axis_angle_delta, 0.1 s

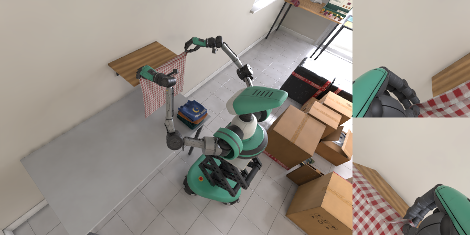R 674 -99 475, 47 34 -81, 66 48 58, 0, tips 15 41 123, 21 55 125, 5 56 125, -13 51 122, -28 53 109. L 669 315 480, 58 5 -81, -81 -8 -59, 0, tips 16 -43 123, 21 -56 125, 5 -56 124, -12 -52 122, -28 -54 109. Base. Camera 22 849 1225, 33 -49 -80, -73 -67 11

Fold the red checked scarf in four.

right position: 0.0 0.3 1.5; rotation: -0.01 -1.00 0.00 0.5; thumb: 0.1 0.6 -0.2; index: 0.0 -0.4 -0.2; middle: 0.0 -0.1 -0.1; ring: 0.0 0.0 0.0; little: 0.0 0.0 0.0
left position: 0.0 0.2 1.5; rotation: 0.00 -0.89 0.45 1.1; gripper: 0.0; thumb: 0.1 -0.5 -0.2; index: -0.1 0.5 -0.2; middle: 0.0 0.0 0.0; ring: 0.0 0.0 0.0; little: 0.0 0.0 0.0
base: 0.0 0.0 0.0
